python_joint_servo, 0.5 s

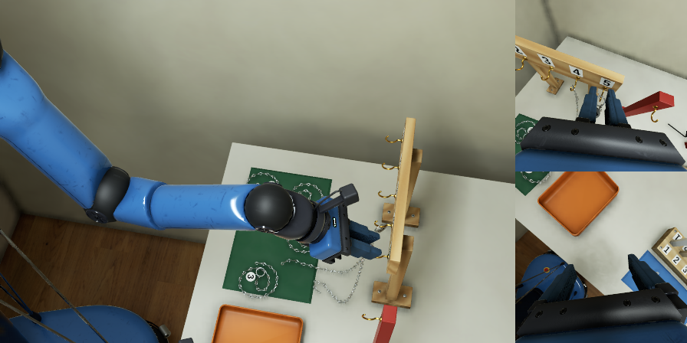R joints -28 0 102 4 -80 142, 464 4 100, 31 24 -92, 88 -44 18, 94. L joints 4 19 98 -15 -69 -162, 690 315 271, 70 30 -64, 39 -92 0, 19. Torso joints 769. Camera 758 -260 1422, -22 48 -85, 93 38 -3
right.servo_j([-0.487, 0.004, 1.789, 0.069, -1.399, 2.485])
right.gripper.move(0.094)
left.servo_j([0.072, 0.336, 1.708, -0.267, -1.212, -2.830])
left.gripper.move(0.019)
torso.move(0.769)

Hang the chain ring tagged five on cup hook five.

right.servo_j([-0.486, 0.005, 1.787, 0.069, -1.398, 2.485])
left.servo_j([0.069, 0.338, 1.650, -0.281, -1.161, -2.809])
left.gripper.move(0.017)
